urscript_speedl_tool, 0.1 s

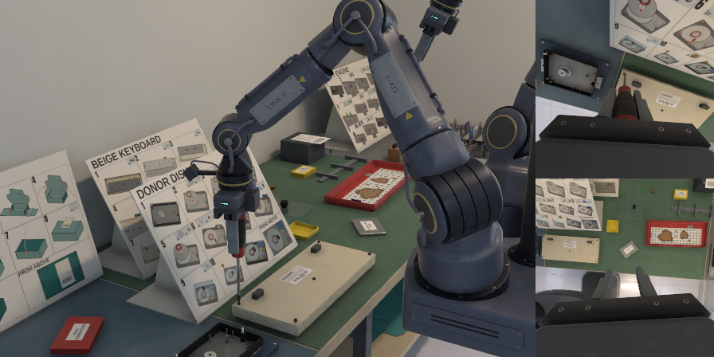R 344 291 1617, -36 92 16, 40 -1 92, 38. L -73 584 1248, 0 100 1, 31 0 95, 29. Base. Camera 754, -1 34 94, 100 2 0

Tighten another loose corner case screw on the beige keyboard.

speedl(in_tool([0.000, 0.000, 0.000, 0.00, 0.00, 0.00]), a=5) # right
rq_move(166) # right
speedl(in_tool([0.004, 0.002, 0.008, -0.04, -0.06, -2.24]), a=5) # left
rq_move(255) # left
set_base([0.000, 0.000, 0.00])
